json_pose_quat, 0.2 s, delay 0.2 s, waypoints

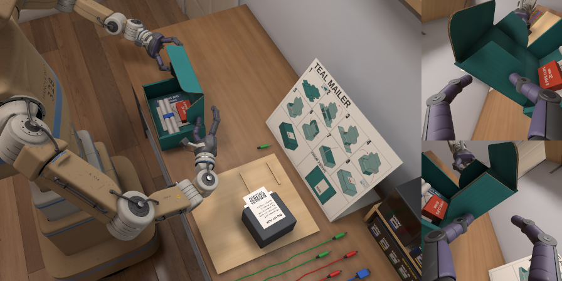R 504 -202 909, 41 91 4, 55 -28 79, 61, tips 0 -38 146, 0 40 147. L 509 64 908, 38 -93 4, -56 -26 -78, 59, tips 0 37 146, 0 -39 146. Base. Camera 224 -897 1910, 21 50 -84, 91 -40 -1
{"right": {"position": [0.504, -0.202, 0.909], "rotation": [0.086, -0.358, -0.592, -0.717], "gripper": 0.061, "thumb": [0.000, -0.038, 0.146], "index": [0.000, 0.040, 0.147]}, "left": {"position": [0.509, 0.064, 0.908], "rotation": [0.102, 0.349, -0.599, 0.714], "gripper": 0.059, "thumb": [0.000, 0.037, 0.146], "index": [0.000, -0.039, 0.146]}, "base": [0.000, 0.000, 0.000]}

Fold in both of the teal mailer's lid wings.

{"right": {"position": [0.518, -0.197, 0.895], "rotation": [0.254, -0.527, -0.570, -0.578], "gripper": 0.062, "thumb": [0.000, -0.039, 0.147], "index": [0.000, 0.039, 0.147]}, "left": {"position": [0.522, 0.058, 0.894], "rotation": [0.266, 0.518, -0.580, 0.569], "gripper": 0.063, "thumb": [0.000, 0.041, 0.147]}}
